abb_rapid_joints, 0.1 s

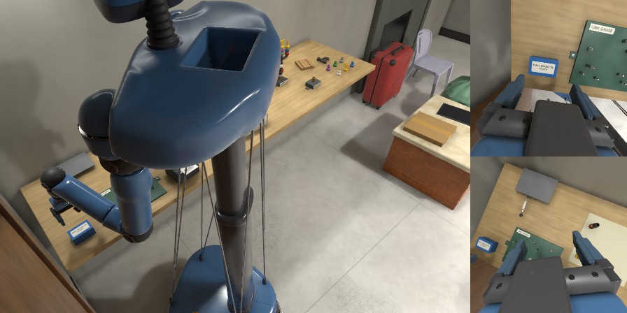R joints -3 -5 140 -1 -105 3, 449 -201 1135, 50 1 -87, 0 -100 -1, 94. L joints -10 4 112 3 -110 -24, 462 139 1021, 10 -7 -99, -57 -82 0, 94. Torso joints 830. Base. Camera -351 722 2049, 21 -68 -70, -97 -25 -4
T_ROB_R: MoveAbsJ [-2.6,-4.7,139.9,-1.0,-105.1,2.5], vmax, fine, tool0;
T_ROB_R: g_MoveTo 93.7;
T_ROB_L: MoveAbsJ [-9.8,4.2,112.3,3.2,-110.1,-23.8], vmax, fine, tool0;
T_ROB_L: g_MoveTo 93.6;
Set_torso [830.0];
Set_base [0.0,0.0,0.0];

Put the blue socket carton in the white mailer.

T_ROB_R: MoveAbsJ [-2.3,-4.9,140.1,-0.7,-105.0,2.3], vmax, fine, tool0;
T_ROB_L: MoveAbsJ [-10.0,4.1,112.4,3.1,-110.1,-23.6], vmax, fine, tool0;
Set_base [3.2,6.5,1.8];
